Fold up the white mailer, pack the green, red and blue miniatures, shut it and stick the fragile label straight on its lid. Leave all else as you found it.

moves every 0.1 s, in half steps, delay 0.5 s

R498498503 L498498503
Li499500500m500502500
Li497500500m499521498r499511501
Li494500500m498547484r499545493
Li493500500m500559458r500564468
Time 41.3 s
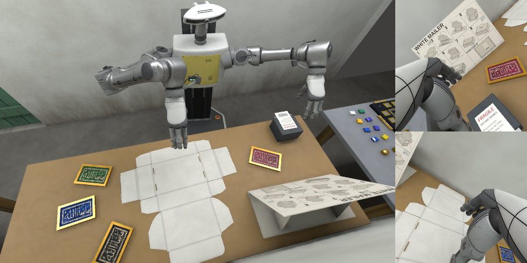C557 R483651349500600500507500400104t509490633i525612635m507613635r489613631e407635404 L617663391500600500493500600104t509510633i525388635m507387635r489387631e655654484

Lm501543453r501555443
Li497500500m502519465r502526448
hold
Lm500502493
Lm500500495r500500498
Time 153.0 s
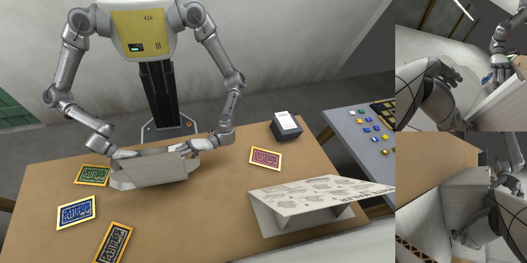C557 R428714331532567433592494538000t517543634i524560636m506556635r489554631e326670412 L480691339437561452562577515086t511498634i525394636m506399635r489398632e549677448

Rt501512496 L502506501t500495500i500502500m500502500
Rt501512496 L502506501t500495500i500502500m500503500r500503500
Rt501512496 L503506500500502500500t500495500i500502500
Rt501512496 L503508500t500495500i500502500m500503500r500503500
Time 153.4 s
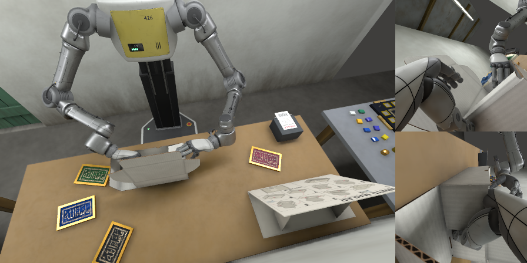C557 R428714331532567433592494538000t517543634i524560636m506556635r489554631e326670412 L481692339437561452562577515080t511495634i525396637m506401635r489400632e549677448

Rt501512496 L502508501t500496500i500503500m500503500r500503500
Rt501512496 L502508501500500497500t500496500m500503500r500503500
Rt501512496 L501508498500502497500t500496500i500503500m500503500r500503500
Rt501512496 L501506498t500496500i500503500m500503500r500503500
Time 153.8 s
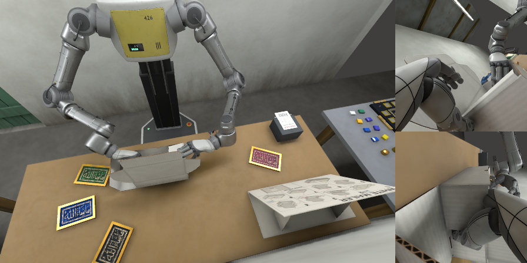C557 R428714331532567433592494538000t517543634i524560636m506556635r489554631e326670412 L481693339436561452562577515074t512491634i524399637m506404635r489403631e548677449

Rt501512496 L503506500501500498500t500497499i500503499m500503499r500503500
Rt501512496 L502508501t500497499i500503499m500503499r500503500
Rt501512496 L500508500502502494500t500497500i500503499m500503500r500503500
Rt501512496 L497506498504504483500t500496500i500504500m500504500r500504500
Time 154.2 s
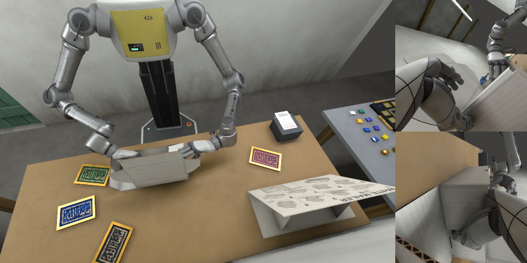C557 R428714331532567433592494538000t517543634i524560636m506556635r489554631e326670412 L482695339437561452563576514066t512487634i524402637m506407635r489407631e548677449

Rt501512496 L492506497509504474500t500496500i500504500m500504500r500504500e536460474
Rt501512496 L492506497510504468500t500496500i500504500m500504500r500504500
Rt501512496 L494508498509504467500t500496500i500503500m500504500r500504500
Rt501512496 L494508498504500466500t500496500i500503500m500504500r499504500
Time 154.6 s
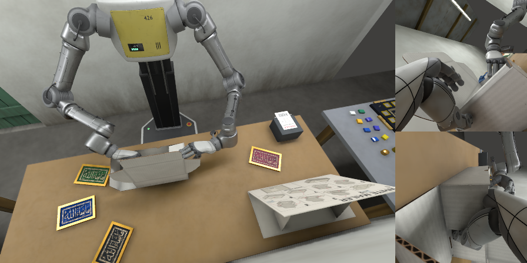C557 R428714331532567433592494538000t517543634i524560636m506556635r489554631e326670412 L483697339437562453564575514058t513483633i524406636m506411635r489410631e548677448

Rt501512496 L493508500502498467500t500496500i500503500m500504500r499504500
Rt501512497 L492508501497496466500t500496499i500504499r500503500
Rt501512496 L492510501494496467500t500496499m500503500r500503500
Rt501512496 L493510503490496469500t500496500i500503500m500503500r500503500
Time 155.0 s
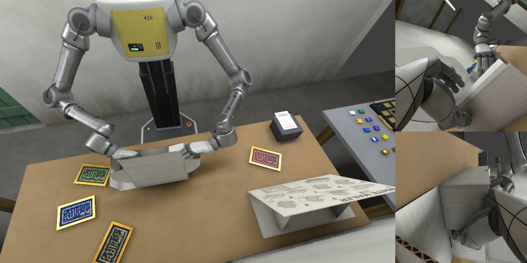C557 R428714331532567433592494538000t517543634i524560636m506556635r489554631e326670412 L483699339450576459578560516049t514479634i524411636m506415635r489415632e554670444

Rt501511496 L494510501486498471500t500496500i500502500
Rt501511496 L496512502484498471500t500495500i500503500m500502500r500502500
Rt501511496 L498512503484498471500t500494499i500505500m500503500r500502500
Rt501511496 L497512505481498472500t500493499i500505500m500504500r500503500
